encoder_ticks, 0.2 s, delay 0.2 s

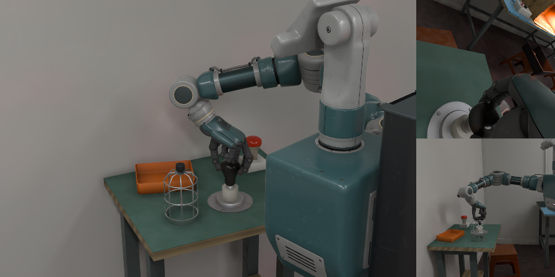R joints 103 32 -113 80 110 -113 -169, 513 -198 97, 0 0 -100, -83 -56 0, 40, tips 16 19 124, 24 75 125, 6 75 125, -10 43 56, -22 42 51. Torso joints 535. Camera -570 863 862, 67 -61 -41, -68 -73 -1
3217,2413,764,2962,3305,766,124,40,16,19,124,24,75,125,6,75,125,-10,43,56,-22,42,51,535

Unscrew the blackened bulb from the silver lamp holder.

3208,2415,773,2932,3339,764,192,45,15,17,124,24,77,125,6,77,125,-10,43,55,-22,42,51,535
